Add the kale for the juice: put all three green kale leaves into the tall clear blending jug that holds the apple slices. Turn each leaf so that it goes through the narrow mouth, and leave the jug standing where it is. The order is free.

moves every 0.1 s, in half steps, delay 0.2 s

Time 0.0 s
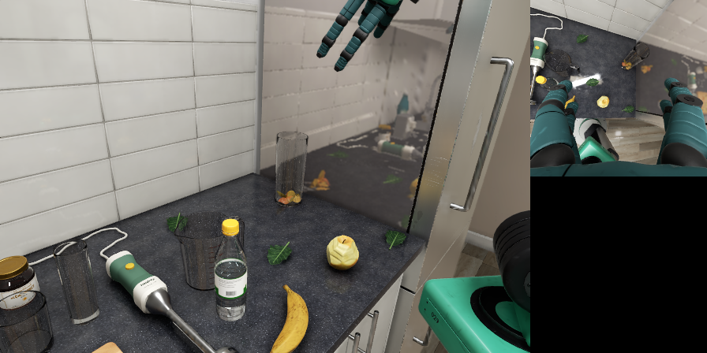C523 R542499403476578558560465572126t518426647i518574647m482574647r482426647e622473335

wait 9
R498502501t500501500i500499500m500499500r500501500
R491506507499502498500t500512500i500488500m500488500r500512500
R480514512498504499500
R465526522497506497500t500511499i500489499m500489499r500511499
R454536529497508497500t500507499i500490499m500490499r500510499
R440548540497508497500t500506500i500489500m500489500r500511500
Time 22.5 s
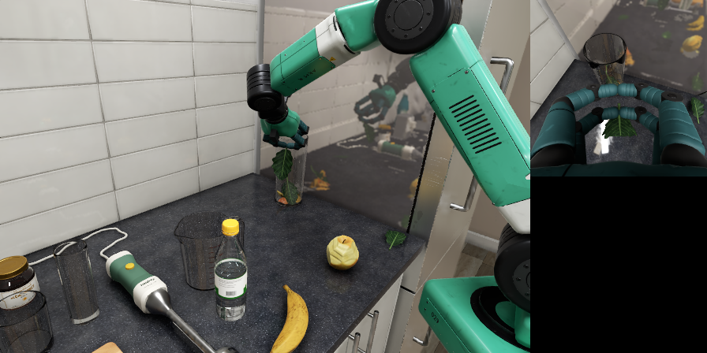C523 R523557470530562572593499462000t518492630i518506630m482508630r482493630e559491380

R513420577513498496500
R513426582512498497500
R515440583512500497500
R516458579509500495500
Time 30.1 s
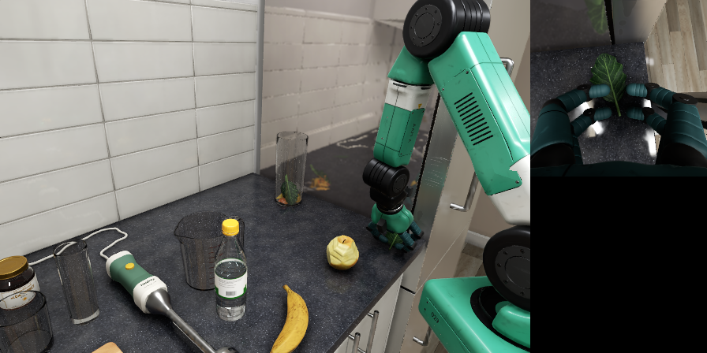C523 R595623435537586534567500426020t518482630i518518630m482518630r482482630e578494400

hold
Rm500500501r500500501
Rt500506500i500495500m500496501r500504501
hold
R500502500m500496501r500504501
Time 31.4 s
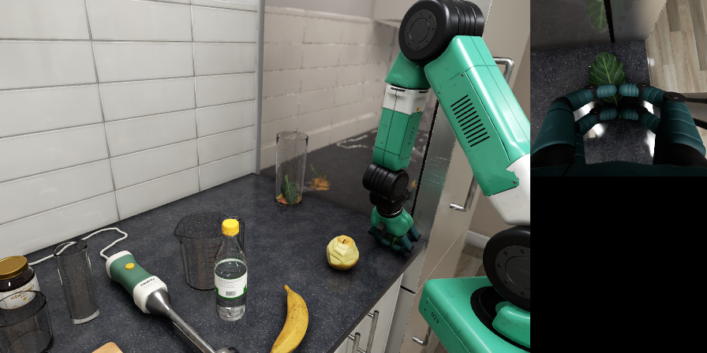C523 R595623435537586534567500426000t518491630i518506631m482509630r482491630e577495401

Rt500500499i500497498m500498499r500502499
Rt500500498i500496497r500503498
Rm500498498
Ri500497498
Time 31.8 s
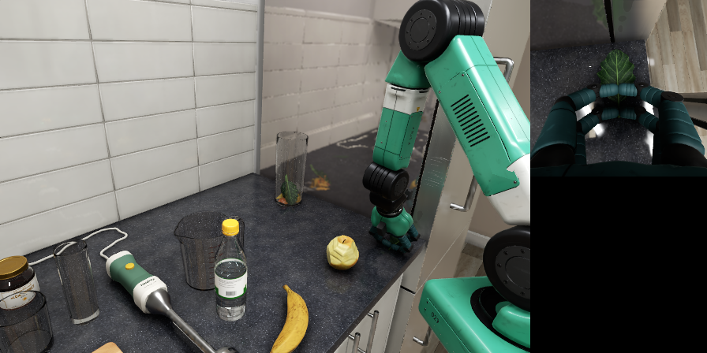C523 R595623435537586534567500426000t518493631i518506631m482507631r482492631e578495401

hold
R498498501
R497490503501498498500r500502499
R494478508503496497500i500498499m500498499
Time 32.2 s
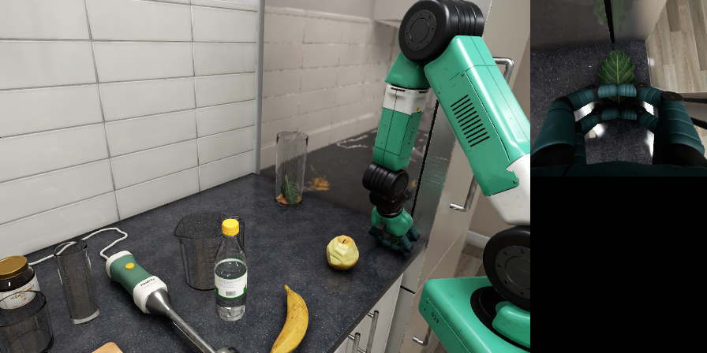C523 R595623435537586534567500426000t518492630i518505630m482508630r482492630e577495401

R491464511505494496500
R488450516505492496500
R485438519507490494500
R479428522506488492500
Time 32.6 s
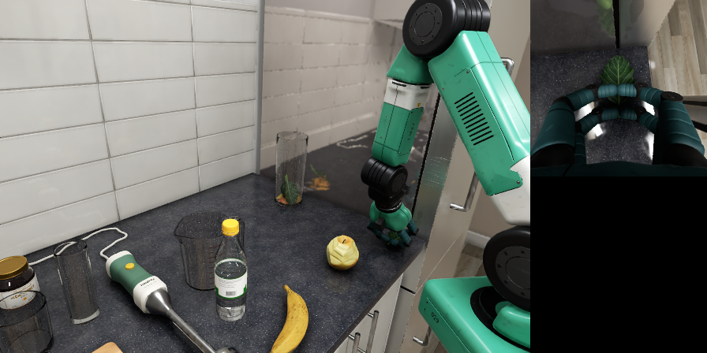C523 R593617437538585537570500429000t518492630i518505630m482508630r482492630e578491396

R475418524508486492500r500501499
R469408530508484492500t500501500
R466400533509482493500
R459400539509482493500
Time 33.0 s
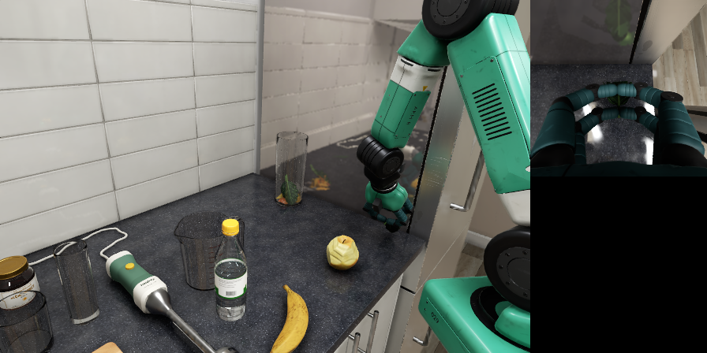C523 R589602442538581545576500435000t518492630i518505630m482507630r482492630e581483385

R454400542507482494500
R451402547507482496500
R448404550505482496500
R448408550505482496500
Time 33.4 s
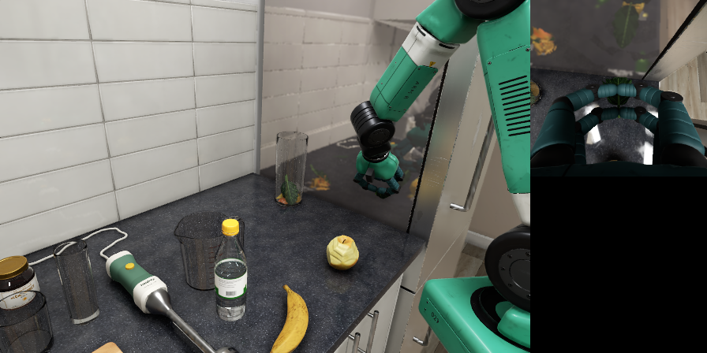C523 R580583450535577553583500445000t518492630i518505630m482507630r482492630e585478374

R442410552503482497500
R440414552503482497500
R439414557502480499500
R439418557502480499500
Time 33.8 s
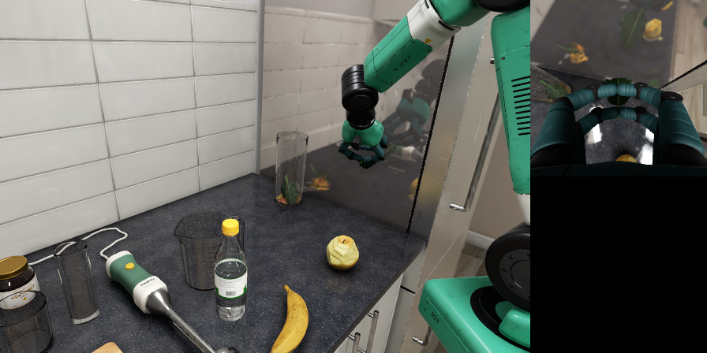C523 R568563461529575559590500456000t518492630i518505630m482507630r482492630e586477371

R437420557502480499500
R433422558502480499500
R432426561502478499500
R429432564500478500500
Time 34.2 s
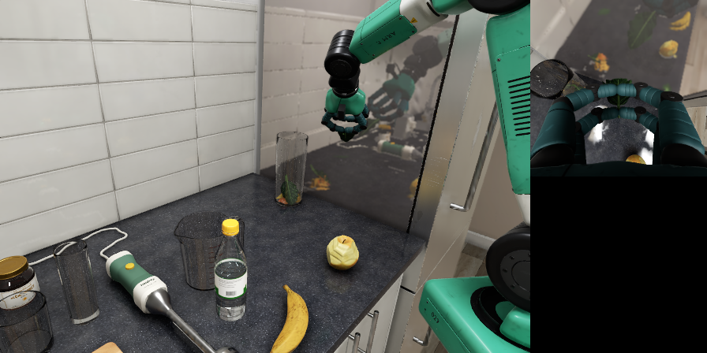C523 R555548472522575563595500468000t518492630i518505630m482507630r482492630e584478373

R423440565500476500500
R421456566498476501500
R426470562498476501500
R436484553498478501500
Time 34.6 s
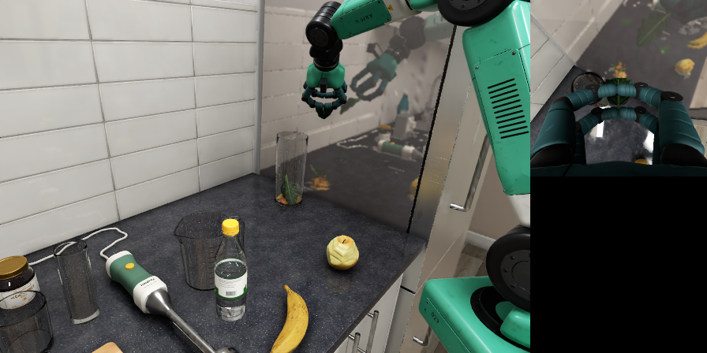C523 R542538483513575564598499481000t518492630i518505630m482507630r482492630e578483381

R444494545498480501500
R454500536501484502500
R464502529501488502500
R476502519500492500500
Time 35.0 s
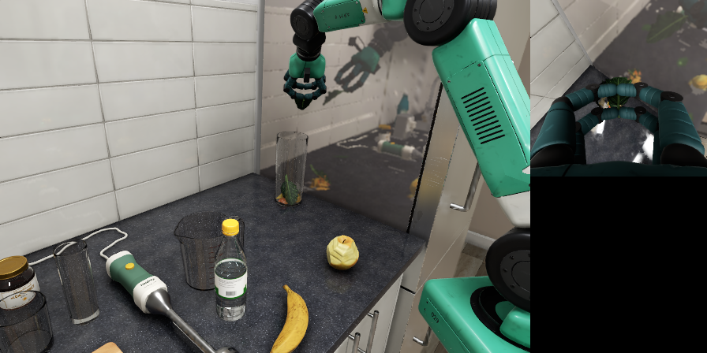C523 R531536492505577564600499494000t518492630i518505630m482507630r482492630e572489390

R485502513500494500500
R490502507
hold
hold
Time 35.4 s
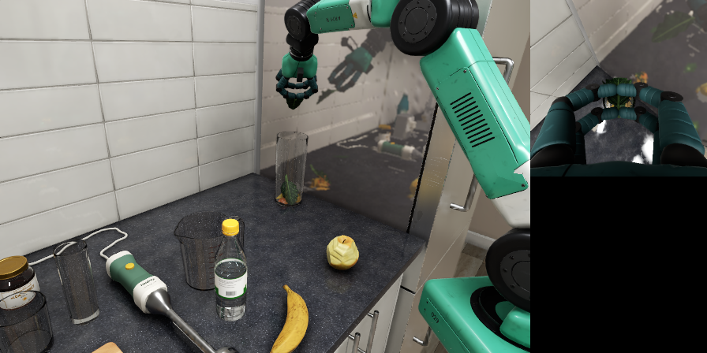C523 R527537495502577564600500498000t518492630i518505630m482507630r482492630e570492393

hold
hold
hold
hold
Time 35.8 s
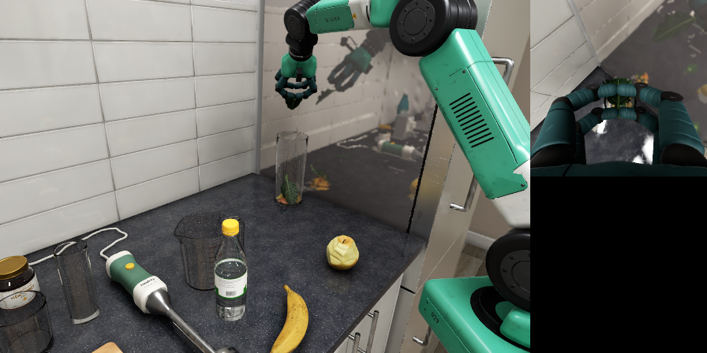C523 R527537495501576564600500498000t518492630i518505630m482507630r482492630e570492393

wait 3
R500500500496504501500
R500502500492508502500
R500508500488512501500
R498512501486514502500
R498520501482520503500
R499532502478524504500
